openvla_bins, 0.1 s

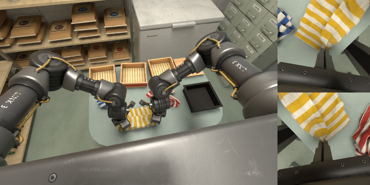R 95 147 742, 1 49 87, 20 -85 48, 3. L -89 177 725, 0 49 87, 56 72 -41, 3. Camera 808, 0 -49 -87

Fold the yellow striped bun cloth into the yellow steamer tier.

127 126 131 128 127 128 0 126 126 131 128 128 128 0
